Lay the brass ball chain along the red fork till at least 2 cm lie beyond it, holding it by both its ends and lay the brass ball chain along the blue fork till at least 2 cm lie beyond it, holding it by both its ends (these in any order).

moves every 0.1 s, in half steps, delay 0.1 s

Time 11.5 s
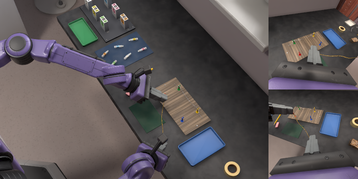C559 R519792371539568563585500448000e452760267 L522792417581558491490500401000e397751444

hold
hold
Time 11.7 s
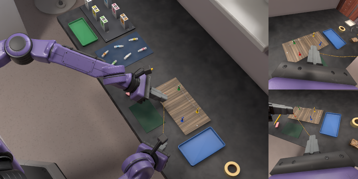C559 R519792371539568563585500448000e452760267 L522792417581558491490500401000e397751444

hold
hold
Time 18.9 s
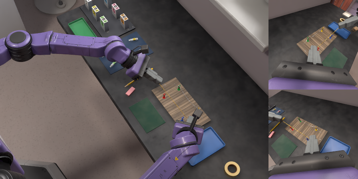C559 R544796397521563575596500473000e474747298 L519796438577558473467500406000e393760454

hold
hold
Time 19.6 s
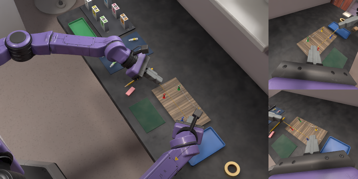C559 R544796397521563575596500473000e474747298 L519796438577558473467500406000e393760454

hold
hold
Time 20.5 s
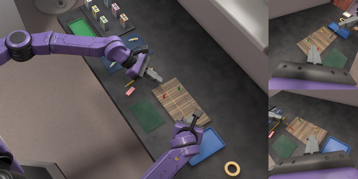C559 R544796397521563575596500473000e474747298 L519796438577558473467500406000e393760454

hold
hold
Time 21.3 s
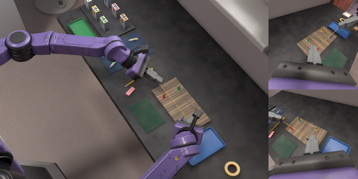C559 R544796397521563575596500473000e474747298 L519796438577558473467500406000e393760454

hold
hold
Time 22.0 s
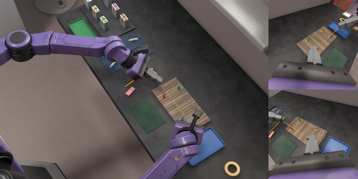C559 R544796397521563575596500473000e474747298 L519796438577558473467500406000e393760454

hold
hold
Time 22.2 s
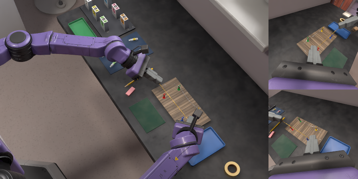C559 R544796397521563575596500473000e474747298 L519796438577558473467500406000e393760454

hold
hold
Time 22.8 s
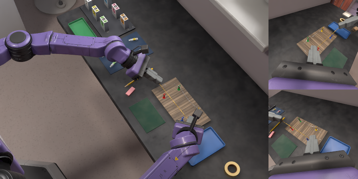C559 R544796397521563575596500473000e474747298 L519796438577558473467500406000e393760454

hold
hold
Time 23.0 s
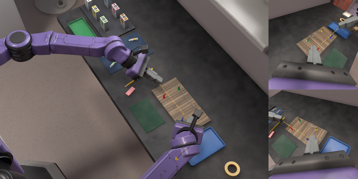C559 R544796397521563575596500473000e474747298 L519796438577558473467500406000e393760454

hold
hold
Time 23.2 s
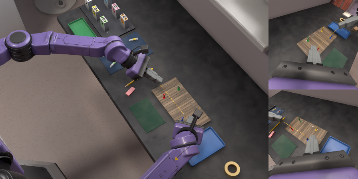C559 R544796397521563575596500473000e474747298 L519796438577558473467500406000e393760454

hold
hold
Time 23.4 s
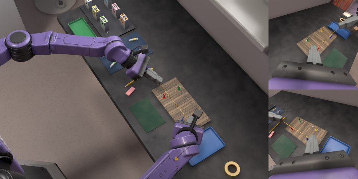C559 R544796397521563575596500473000e474747298 L519796438577558473467500406000e393760454

hold
hold
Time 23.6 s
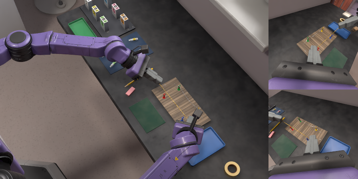C559 R544796397521563575596500473000e474747298 L519796438577558473467500406000e393760454

hold
hold
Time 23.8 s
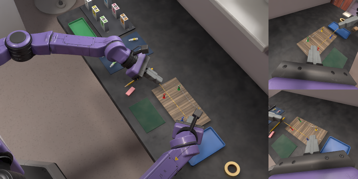C559 R544796397521563575596500473000e474747298 L519796438577558473467500406000e393760454

hold
hold
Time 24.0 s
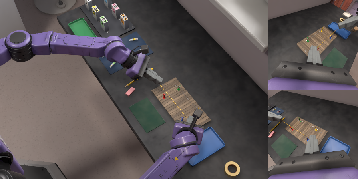C559 R544796397521563575596500473000e474747298 L519796438577558473467500406000e393760454

R499504498 L498504499
R497508497 L498508499
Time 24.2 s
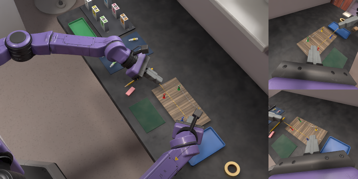C559 R544796397521563575596500473000e474747298 L519796438577558473467500406000e393760454

R497514497 L498514499
R498516499 L500518500
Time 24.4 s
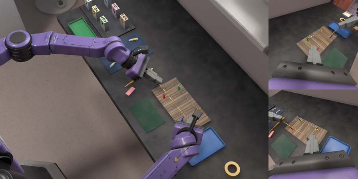C559 R544797397521563575596500473000e473747298 L518797438577558473467500406000e392761454

R500520500 L500520500
R500520500 L500522500
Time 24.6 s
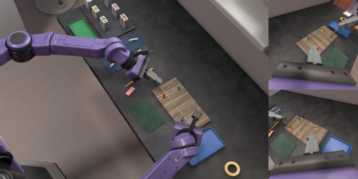C559 R544799397521563575596500473000e474748298 L519799438577558473467500406000e393762454

R500524500 L500524500
R500526500 L500526500
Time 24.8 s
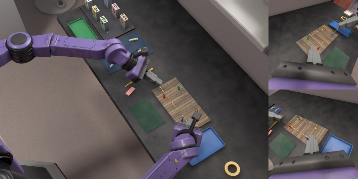C559 R544801397521563575596500473000e474749298 L519801438577559473467500406000e393763454

R498528501 L501528498
R497530503 L501530496
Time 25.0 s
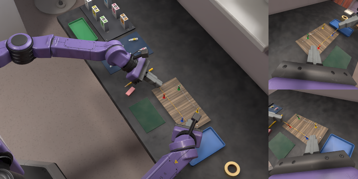C559 R544803397521563575596500473000e474749299 L519803438577558473467500406000e393764453

R496528507 L504530495
R495524509 L504524493
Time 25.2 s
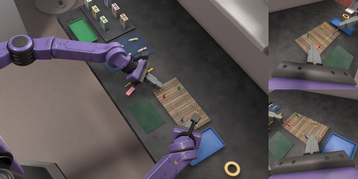C559 R544805397521563575596500473000e474750299 L519805437577559473467500406000e393765452

hold
L501508496
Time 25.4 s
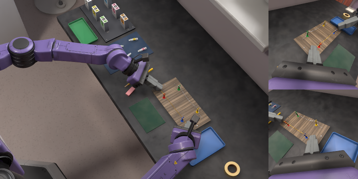C559 R543807398521563575596500473000e474751300 L519807437577559473467500406000e394766451

hold
hold
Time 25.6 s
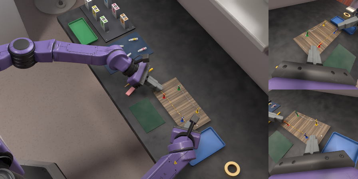C559 R543807398521563575596500473000e474751300 L519808437577559473467500406000e394766451

hold
hold
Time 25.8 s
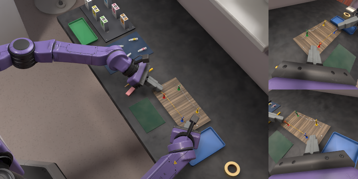C559 R543807398521563575596500473000e474751300 L519808436577559473467500406000e394766451

hold
hold
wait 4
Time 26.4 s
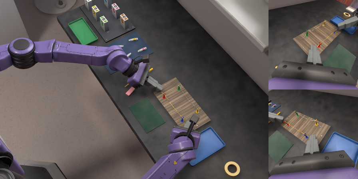C559 R543807398521563575596500473000e474751300 L519808436577559473467500406000e394766451

hold
hold
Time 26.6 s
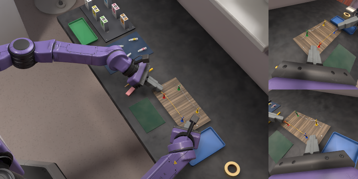C559 R543807398521563575596500473000e474751300 L519808436577559473467500406000e394766451

hold
hold
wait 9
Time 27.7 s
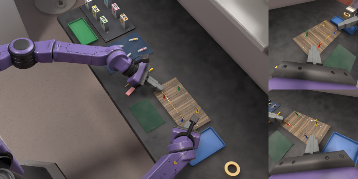C559 R543807398521563575596500473000e474751300 L519808436577559473467500406000e394766451

hold
hold
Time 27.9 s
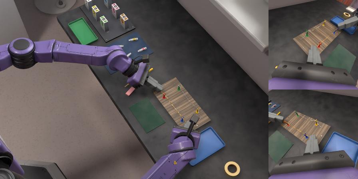C559 R543807398521563575596500473000e474751300 L519808436577559473467500406000e394766451

hold
hold
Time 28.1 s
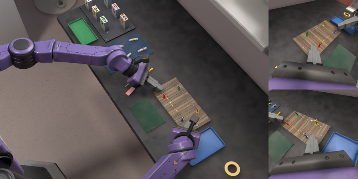C559 R543807398521563575596500473000e474751300 L519808436577559473467500406000e394766451

hold
hold
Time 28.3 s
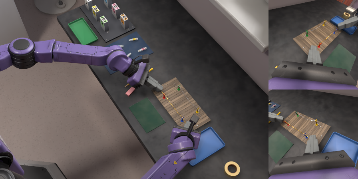C559 R543807398521563575596500473000e474751300 L519808436577559473467500406000e394766451

hold
hold
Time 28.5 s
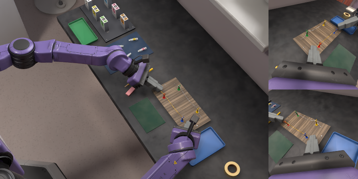C559 R543807398521563575596500473000e474751300 L519808436577559473467500406000e394766451

hold
hold
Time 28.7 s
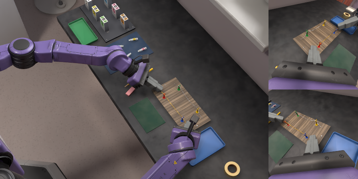C559 R543807398521563575596500473000e474751300 L519808436577559473467500406000e394766451

hold
hold
hold
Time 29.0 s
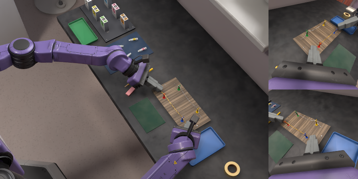C559 R543807398521563575596500473000e474751300 L519808436577559473467500406000e394766451

hold
hold
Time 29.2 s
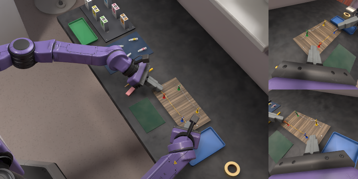C559 R543807398521563575596500473000e474751300 L519808436577559473467500406000e394766451

R500500500500498500514 L499500502500500500514
hold
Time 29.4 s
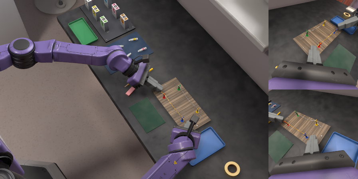C559 R543807398521563575596500473003e474751300 L519808436577559473467500406000e394766451

hold
hold
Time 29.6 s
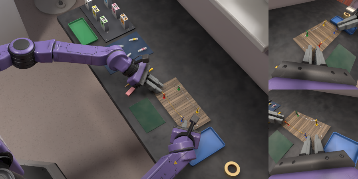C559 R543807398520563575597500474014e474751300 L519808437577559473467500406014e394766451

L500498500
R499490496 L495490503
